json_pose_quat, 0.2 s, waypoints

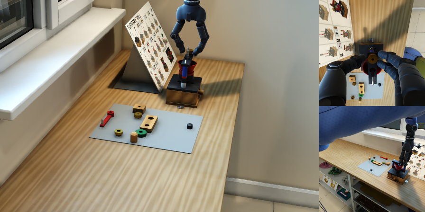R 772 -328 189, -2 -3 -100, -100 -7 3, 31, tips 0 -28 176, 15 26 178, -15 26 177. Base. Camera 261 1483 814, 29 -86 -42, -94 -35 6
{"arm": {"position": [0.772, -0.328, 0.189], "rotation": [0.018, 0.733, -0.680, 0.000], "gripper": 0.031, "thumb": [0.000, -0.028, 0.176], "index": [0.015, 0.026, 0.178], "middle": [-0.015, 0.026, 0.177]}, "base": [0.000, 0.000, 0.000]}

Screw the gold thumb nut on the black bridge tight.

{"arm": {"position": [0.764, -0.324, 0.189], "rotation": [0.000, 0.730, -0.683, -0.003], "middle": [-0.015, 0.027, 0.177]}}
